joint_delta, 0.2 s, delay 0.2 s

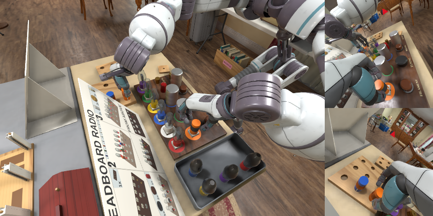R joints 129 -6 -96 47 67 -111 124, 914 90 77, -1 0 -100, 22 -97 0, 41, tips 21 27 153, 30 89 155, 6 89 155. L joints 79 61 -24 105 91 -84 -26, 701 358 98, 0 0 -100, -54 84 0, 41, tips 21 -27 153, 30 -88 154, 6 -89 155. Torso joints 283. Camera 921 612 562, -21 -59 -78, -95 33 1

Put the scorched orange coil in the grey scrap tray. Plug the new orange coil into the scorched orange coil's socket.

R496502500504497504500499t501501500i500500500m500500500 L493500500500498506496499t500499500i500499500m499500500
